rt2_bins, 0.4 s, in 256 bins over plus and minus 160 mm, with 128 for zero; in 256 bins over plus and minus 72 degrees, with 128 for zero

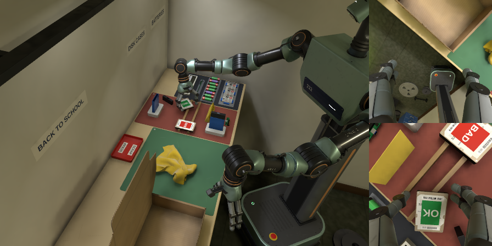R 484 -509 42, -13 31 -94, 99 13 -10, 82, tips 0 -50 146, 12 48 146, -12 49 147. L 657 237 229, 0 0 -100, 0 -100 0, 126, tips 0 75 145, 12 -74 147, -12 -74 147. Base. Camera 1020 673 1090, -30 -68 -67, -93 35 6

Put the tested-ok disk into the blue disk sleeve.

0 128 128 118 128 128 128 89 128 128 128 128 128 128 128 128 128 128 128 128 128 128 128 0 128 128 128 128 128 128 128 128 128 128 128 128
